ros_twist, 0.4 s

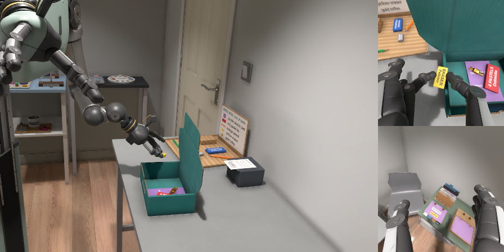R 412 -578 560, 61 -61 -50, -51 -79 34, 126, tips 0 -75 145, 23 74 147, 0 74 147, -23 74 147. L 465 177 114, 70 18 -69, 21 -98 -4, 18, tips 0 19 145, 23 -79 145, 0 -17 146, -23 -79 145. Base. Camera 635 -1045 695, -5 94 -35, 99 8 8

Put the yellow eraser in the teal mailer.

right_twist: {linear: {x: -0.001, y: -0.002, z: -0.001}, angular: {x: 0.00, y: 0.00, z: 0.00}}
right_gripper: {position: 0.126}
right_thumb: {thumb_x: 0.000, thumb_y: 0.000, thumb_z: 0.000}
right_index: {index_x: 0.000, index_y: 0.000, index_z: 0.000}
right_middle: {middle_x: 0.000, middle_y: 0.000, middle_z: 0.000}
right_ring: {ring_x: 0.000, ring_y: 0.000, ring_z: 0.000}
left_twist: {linear: {x: 0.071, y: -0.222, z: 0.010}, angular: {x: -0.01, y: 0.10, z: -0.27}}
left_gripper: {position: 0.004}
left_thumb: {thumb_x: 0.000, thumb_y: 0.000, thumb_z: 0.000}
left_index: {index_x: 0.000, index_y: -0.014, index_z: -0.007}
left_middle: {middle_x: 0.000, middle_y: 0.000, middle_z: 0.000}
left_ring: {ring_x: 0.000, ring_y: -0.013, ring_z: -0.006}
cmd_vel: {linear: {x: 0.000, y: 0.000}, angular: {z: 0.000}}
